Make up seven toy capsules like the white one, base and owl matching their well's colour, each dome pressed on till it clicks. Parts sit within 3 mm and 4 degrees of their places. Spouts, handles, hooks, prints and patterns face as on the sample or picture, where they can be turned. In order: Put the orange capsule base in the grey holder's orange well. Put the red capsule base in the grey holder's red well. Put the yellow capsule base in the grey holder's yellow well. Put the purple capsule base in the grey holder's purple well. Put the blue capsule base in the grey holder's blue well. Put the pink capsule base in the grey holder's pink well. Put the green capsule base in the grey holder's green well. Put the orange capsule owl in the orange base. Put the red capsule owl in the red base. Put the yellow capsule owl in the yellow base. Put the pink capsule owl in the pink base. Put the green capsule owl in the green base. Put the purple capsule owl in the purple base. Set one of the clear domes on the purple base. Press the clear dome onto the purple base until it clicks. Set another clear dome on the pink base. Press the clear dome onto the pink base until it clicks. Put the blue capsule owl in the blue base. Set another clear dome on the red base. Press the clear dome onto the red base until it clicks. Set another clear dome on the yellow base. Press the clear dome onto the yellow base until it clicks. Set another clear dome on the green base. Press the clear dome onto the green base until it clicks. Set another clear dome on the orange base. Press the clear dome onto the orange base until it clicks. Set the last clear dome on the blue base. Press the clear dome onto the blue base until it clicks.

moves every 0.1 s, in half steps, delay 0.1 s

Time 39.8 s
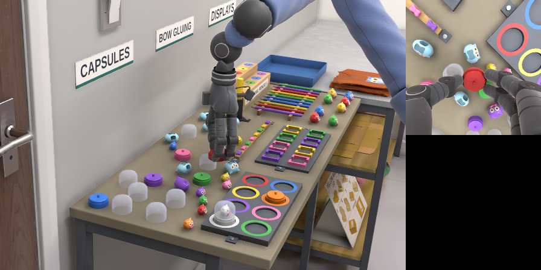C523 R519655598499600501529501404036t500470677i515529678m485529678e594547679

R586500452e508504512
R571504459e502508511
R547508473e495512511
R526512485e489514509
R513508494e491510508
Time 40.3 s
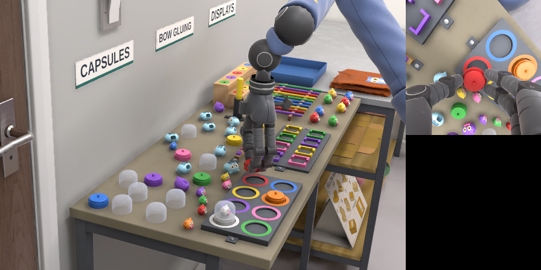C523 R540656588499600501529501404036t500470677i515529678m485529678e596547681

Re494508506
R503496501499500498500
hold
R502500499
R504508499
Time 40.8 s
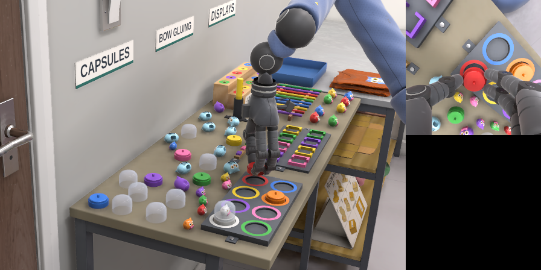C523 R541657587500600500529500404036t500470677i515529678m485529678e595548681

R506516501
R504520502
R503520501
R502514499
R502510499
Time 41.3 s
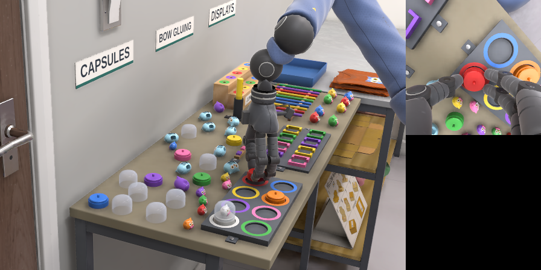C523 R541662587500600500529500404036t500470677i515529678m485529678e593551682

hold
hold
hold
hold
Rt500503499i500498499m500498499
Rt500499500i500499500m500499500
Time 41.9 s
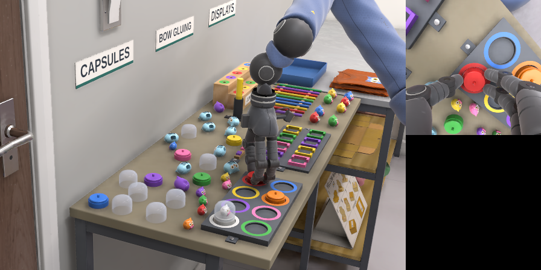C523 R541663587500600500529500404036t500470677i515529678m485529678e592551682

Rt500498500i500502500m500502500
Rt500497500i500503500m500503500
Rt500497500i500504500m500504500
hold
Ri500501500m500501500
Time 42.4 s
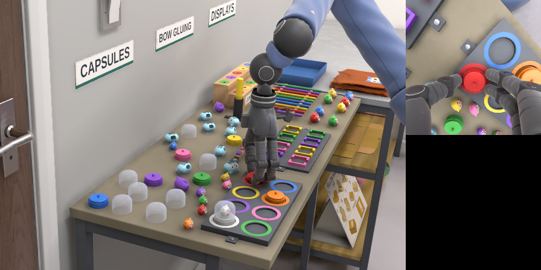C523 R541664587500600500529500404042t500467677i515531678m485532678e592551682

hold
R503492501t500496500i500503500m500503500
R503480501
R502468513498504501500i500503500
R499458534500512500500
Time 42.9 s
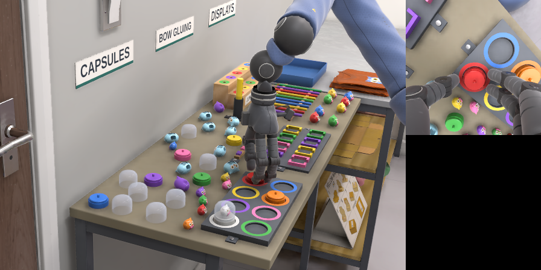C523 R541661588500600500529500404050t500463677i515535678m485536678e593550682

R494462562500522500500
R492474585500530500500e554506541
R490484596501534502500
R490488593503536501500
R491494588503536501500
